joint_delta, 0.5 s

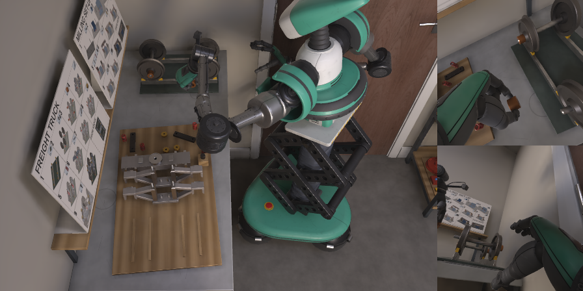R joints -31 32 -11 128 6 37 28, 363 -97 47, 70 69 -15, 29 -9 95, 96, tips 15 -12 123, 21 106 124, 4 106 125, -13 107 122, -28 104 102. L joints 131 79 -111 132 80 -81 98, 439 238 121, -4 -39 -92, -76 -59 28, 11, tips 15 -29 124, 15 -65 125, 7 -45 63, -10 -43 56, -22 -42 51. Torso joints 210. Base. Camera -365 1139 1299, 37 -48 -79, -80 -60 -1

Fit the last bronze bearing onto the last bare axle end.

R501500499499500500500500t500500500i500500500m500500500r500500500l500500500 L463407481533473575669489t501492498i501508498m500500500r500500500l500500500 B500500500
